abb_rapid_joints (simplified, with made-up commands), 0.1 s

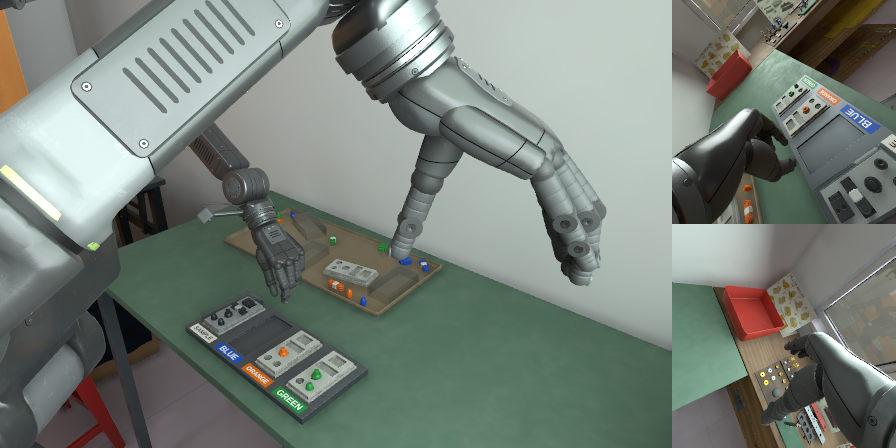R joints 120 32 -79 75 -101 93 -138, 579 -179 472, 0 0 -100, 100 0 0, 96, tips 15 -12 123, 21 106 124, 4 106 125, -13 107 122, -28 104 102. L joints 61 104 -92 135 84 -20 -19, 277 315 79, 5 -5 -100, -72 69 -7, 10, tips 15 -29 124, 15 -65 125, 7 -43 71, -10 -40 64, -21 -39 57. Torso joints 253. Base. Camera 529 -522 661, -14 88 -45, 99 14 -3
T_ROB_R: MoveAbsJ [119.6,32.2,-78.5,75.1,-100.9,92.5,-138.5], v10, fine, tool0;
T_ROB_R: g_MoveTo 96.0;
T_ROB_R: Set_thumb [14.9,-12.0,123.1];
T_ROB_R: Set_index [21.1,105.6,124.2];
T_ROB_R: Set_middle [3.9,106.3,125.3];
T_ROB_R: Set_ring [-12.5,106.7,121.6];
T_ROB_R: Set_little [-28.1,104.4,102.2];
T_ROB_L: MoveAbsJ [60.9,103.8,-92.1,134.9,84.1,-20.3,-19.5], v10, fine, tool0;
T_ROB_L: g_MoveTo 10.1;
T_ROB_L: Set_thumb [15.4,-29.0,124.5];
T_ROB_L: Set_index [15.1,-65.4,125.5];
T_ROB_L: Set_middle [6.6,-42.8,71.1];
T_ROB_L: Set_ring [-9.7,-39.9,64.5];
T_ROB_L: Set_little [-21.4,-38.8,57.4];
Set_torso [253.1];
Set_base [0.0,0.0,0.0];

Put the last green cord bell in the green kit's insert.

T_ROB_R: MoveAbsJ [119.7,32.2,-78.5,75.1,-100.9,92.6,-138.5], v10, fine, tool0;
T_ROB_L: MoveAbsJ [60.8,113.4,-96.1,132.4,89.9,-14.1,-21.8], v400, fine, tool0;
T_ROB_L: Set_thumb [15.3,-29.2,124.5];
T_ROB_L: Set_index [14.6,-64.7,125.0];
T_ROB_L: Set_middle [6.6,-42.8,73.1];
T_ROB_L: Set_ring [-9.7,-39.9,65.5];
T_ROB_L: Set_little [-20.8,-39.0,59.0];
Set_base [-0.1,0.0,0.0];
